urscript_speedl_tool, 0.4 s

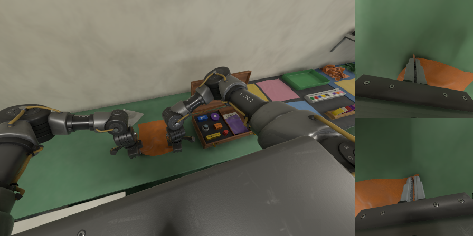R -8 695 257, 0 100 0, 18 0 -98, 6. L -222 670 222, 1 100 1, -28 0 96, 2. Base. Camera 708, 0 83 56, 100 0 0

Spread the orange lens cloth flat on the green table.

speedl(in_tool([-0.002, 0.000, -0.001, 0.00, 0.00, 0.00]), a=5) # right
rq_move(250) # right
speedl(in_tool([0.000, 0.000, 0.000, 0.00, 0.00, 0.00]), a=5) # left
rq_move(255) # left
set_base([0.000, 0.000, 0.000])
